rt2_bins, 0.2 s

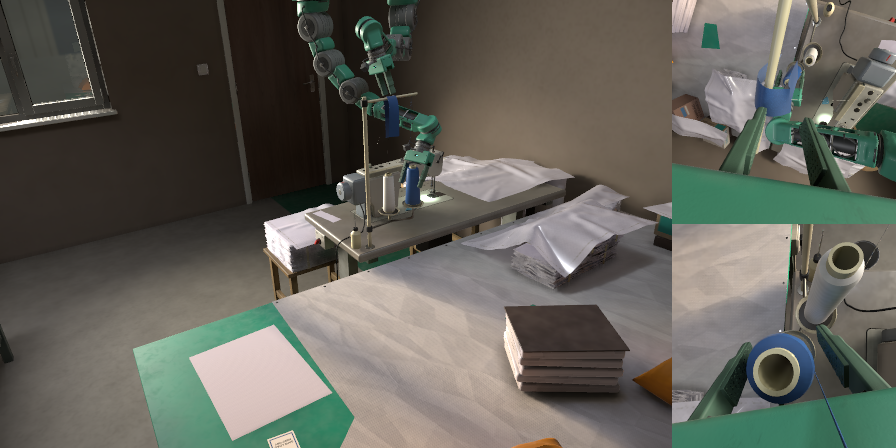R 511 -127 1006, 12 -51 -85, -97 -24 0, 82. L 460 -188 1370, 21 20 -96, -98 5 -21, 44. Base. Camera 2046 -1346 1727, -79 44 -41, 51 86 -6

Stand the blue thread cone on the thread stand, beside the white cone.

0 128 128 128 128 128 128 53 128 128 128 128 128 128 146 128 128 128
